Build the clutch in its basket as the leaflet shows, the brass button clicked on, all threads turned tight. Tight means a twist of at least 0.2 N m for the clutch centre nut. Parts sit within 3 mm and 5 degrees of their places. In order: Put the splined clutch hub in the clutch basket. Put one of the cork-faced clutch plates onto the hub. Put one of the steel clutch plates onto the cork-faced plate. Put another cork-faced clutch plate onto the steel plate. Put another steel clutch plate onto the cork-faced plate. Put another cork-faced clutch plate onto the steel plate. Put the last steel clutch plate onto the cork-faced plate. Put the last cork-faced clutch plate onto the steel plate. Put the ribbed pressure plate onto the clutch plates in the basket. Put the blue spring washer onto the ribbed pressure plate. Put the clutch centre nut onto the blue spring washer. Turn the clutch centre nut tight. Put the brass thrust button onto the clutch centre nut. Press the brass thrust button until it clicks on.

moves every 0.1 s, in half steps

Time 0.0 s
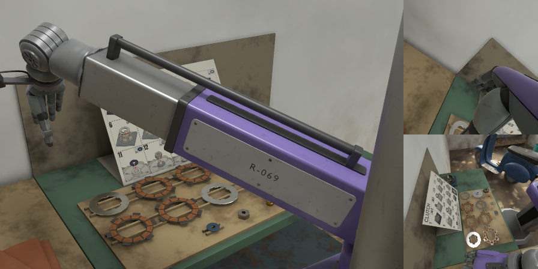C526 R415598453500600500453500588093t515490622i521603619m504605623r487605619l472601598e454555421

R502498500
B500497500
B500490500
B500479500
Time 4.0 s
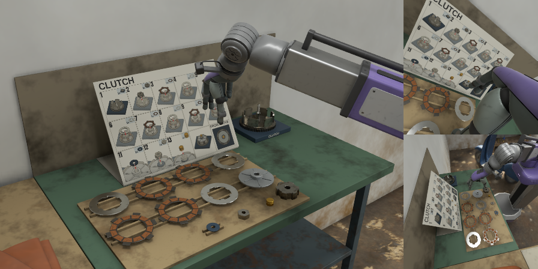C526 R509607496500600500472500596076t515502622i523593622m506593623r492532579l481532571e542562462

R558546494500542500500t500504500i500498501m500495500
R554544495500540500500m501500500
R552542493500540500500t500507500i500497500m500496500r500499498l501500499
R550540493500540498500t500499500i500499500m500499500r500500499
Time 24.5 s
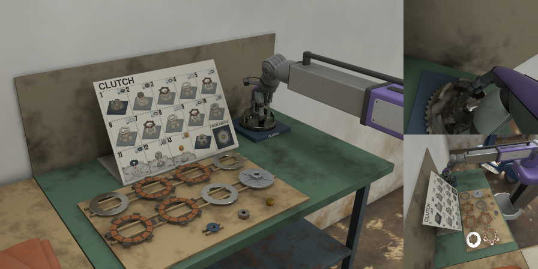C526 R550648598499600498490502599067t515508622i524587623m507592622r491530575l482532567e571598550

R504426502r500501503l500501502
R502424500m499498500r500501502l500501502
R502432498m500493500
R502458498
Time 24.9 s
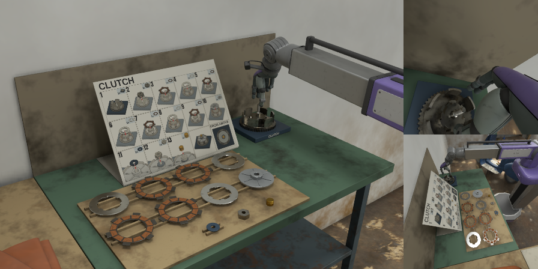C526 R550635598498600498490502599065t515508622i524587623m506590622r491531578l482533569e571587551

R502480498m500495501
R502496500
Rm500499500
hold
Rt500498500i500502499
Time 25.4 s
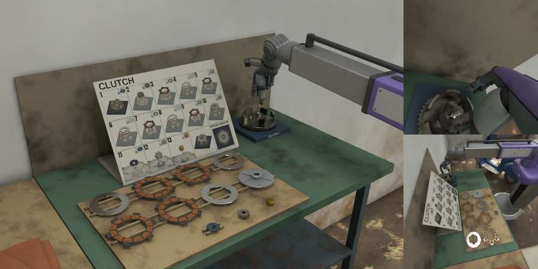C526 R550634598498600497490502599063t515509622i524587623m506587623r491531578l482533569e571585551

Rt500488501i499514496m500508499r499502506l500500502
Rt500471497i498526490m499522495r496522528l498507516
Rt498463489i498536481m498537486r495562536l491539533
Rt501468483i498529481m498534483r497584520l487574520
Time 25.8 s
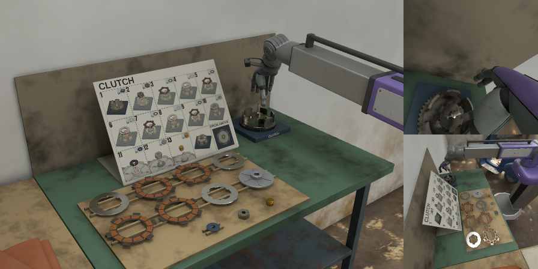C526 R550634598498600497490502599093t514476617i522619609m505616614r486570613l476553597e571585551

Rt500481485r498573498l488578494
Rt501492492i499507493m499511492r502540488l494554475
Rt500498496r501515492l499522480
Rr501510493l501507490
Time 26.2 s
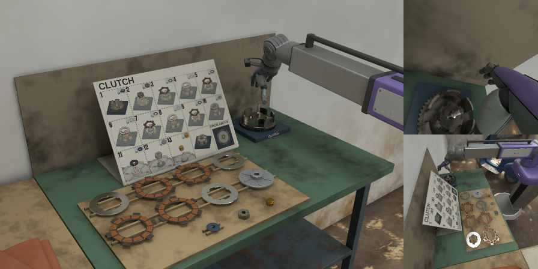C526 R550634598498600497490502599093t515463605i521630599m504632603r487626604l468622580e571585551

R502496484t500502501i500495504m500496504r500499502l503497504
R500496458500502500500t500506504i500492508m500492507r500493506l503493508
R497496426t500508507i500489509m500489509r500492507l503493508
R494498402500502498500t500508508i500495504m500494505r500495504l501498502
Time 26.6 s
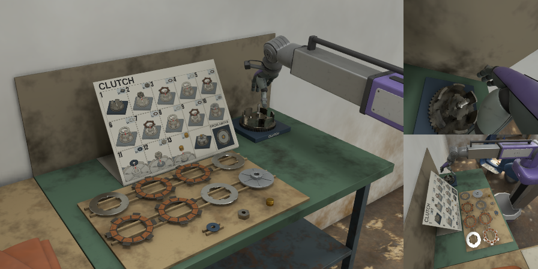C526 R549634589498600498491502600093t515470610i521621607m504623611r488622609l471616586e571585544

R495498388500504498500t500504504i500495504m500495504r500497503l500499501
R494498380500506500500t500502502m500497502l500499501
R486500379500506500500t500503502i500501500m500499500l501498502
R472504380500506500500t500507504i500498501m500498501
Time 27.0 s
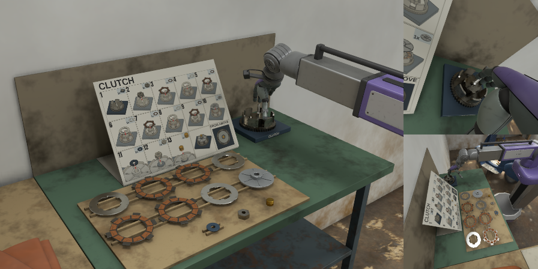C526 R547634566499600498494501600093t515474615i521619609m504620613r488620611l471615588e570585523

R453512390t500499500i500499501m500499501l500502498
R436518400500504498500t500501500i500498501m500501500l500500501
R423522411498506498500t500504502i500496502m500499500
R414524420498506500500t500500499i501500500m501500500
